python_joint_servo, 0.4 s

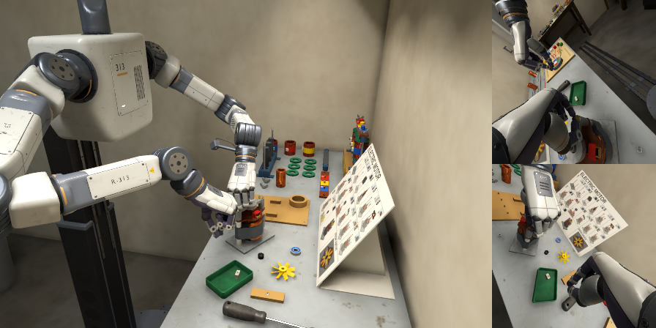R joints 34 64 -57 127 43 -57 32, 441 -202 178, -2 -1 -100, 86 50 -2, 0, tips 13 38 123, 19 48 125, 7 44 68, -10 41 61, -21 40 55. L joints 49 29 -73 103 67 -58 -29, 440 -16 133, 7 1 -100, 2 100 1, 0, tips 18 -36 107, 19 -58 108, 6 -44 74, -10 -40 65, -21 -39 59. Torso joints 904. Base. Camera 668 -846 644, -22 89 -39, 97 24 -1
right.servo_j([0.596, 1.112, -0.990, 2.216, 0.754, -0.994, 0.558])
right.gripper.move(0.000)
right.move_thumb(0.013, 0.038, 0.123)
right.move_index(0.019, 0.048, 0.125)
right.move_middle(0.007, 0.044, 0.068)
right.move_ring(-0.010, 0.041, 0.061)
right.move_little(-0.021, 0.040, 0.055)
left.servo_j([0.850, 0.514, -1.272, 1.797, 1.173, -1.009, -0.498])
left.gripper.move(0.000)
left.move_thumb(0.018, -0.036, 0.107)
left.move_index(0.019, -0.058, 0.108)
left.move_middle(0.006, -0.044, 0.074)
left.move_ring(-0.010, -0.040, 0.065)
left.move_little(-0.021, -0.039, 0.059)
torso.move(0.904)
base.move(0.000, 0.000, 0.000)

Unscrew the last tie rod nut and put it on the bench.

right.servo_j([0.598, 1.111, -0.989, 2.220, 0.754, -0.998, 0.560])
right.move_thumb(0.014, 0.042, 0.122)
right.move_index(0.019, 0.051, 0.125)
left.servo_j([0.842, 0.513, -1.255, 1.793, 1.194, -1.016, -0.521])
left.move_thumb(0.018, -0.038, 0.105)
left.move_index(0.019, -0.055, 0.107)
left.move_middle(0.006, -0.044, 0.071)
left.move_ring(-0.010, -0.040, 0.064)
left.move_little(-0.021, -0.040, 0.057)
